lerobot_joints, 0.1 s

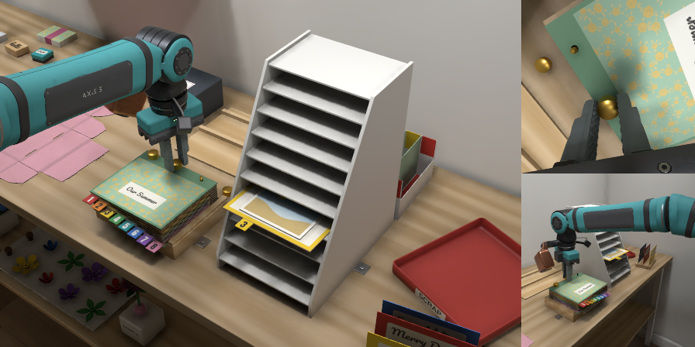R joints 6 18 83 0 78 -71, 835 -83 99, 0 0 -100, -90 43 0, 20. Base. Camera -3 -709 884, 69 37 -62, 46 -89 -2
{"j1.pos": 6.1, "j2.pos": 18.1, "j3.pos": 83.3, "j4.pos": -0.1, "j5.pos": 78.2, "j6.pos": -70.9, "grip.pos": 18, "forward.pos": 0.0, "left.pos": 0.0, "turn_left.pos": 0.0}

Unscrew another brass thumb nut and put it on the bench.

{"j1.pos": 6.1, "j2.pos": 18.1, "j3.pos": 83.3, "j4.pos": 0.0, "j5.pos": 78.2, "j6.pos": -108.9, "grip.pos": 0, "forward.pos": 0.2, "left.pos": 0.0, "turn_left.pos": 0.0}
